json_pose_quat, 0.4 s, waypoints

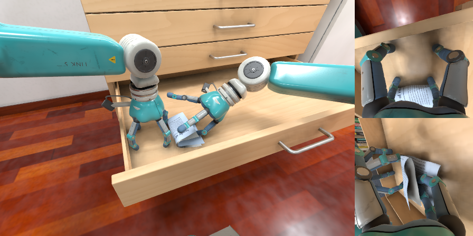R 455 -164 308, 10 76 -65, -76 -36 -54, 103, tips 0 -102 102, 15 0 123, 0 14 123, -100 0 104. L 474 -65 295, -1 0 -100, 85 53 -1, 93, tips 0 53 123, 53 0 123, 0 -53 123, -53 0 123. Camera 164 -29 607, 72 -27 -64, -34 -94 0
{"right": {"position": [0.455, -0.164, 0.308], "rotation": [0.398, -0.813, 0.403, 0.134], "gripper": 0.103, "thumb": [0.000, -0.102, 0.102], "index": [0.015, 0.000, 0.123], "middle": [0.000, 0.014, 0.123], "ring": [-0.100, 0.000, 0.104]}, "left": {"position": [0.474, -0.065, 0.295], "rotation": [0.005, -0.485, -0.874, 0.001], "gripper": 0.093, "thumb": [0.000, 0.053, 0.123], "index": [0.053, 0.000, 0.123], "middle": [0.000, -0.053, 0.123], "ring": [-0.053, 0.000, 0.123]}}

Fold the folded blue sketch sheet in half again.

{"right": {"position": [0.456, -0.163, 0.303], "gripper": 0.104, "thumb": [0.000, -0.103, 0.102], "index": [0.015, 0.000, 0.124], "middle": [0.000, 0.015, 0.123], "ring": [-0.101, 0.000, 0.103]}, "left": {"position": [0.474, -0.065, 0.296]}}
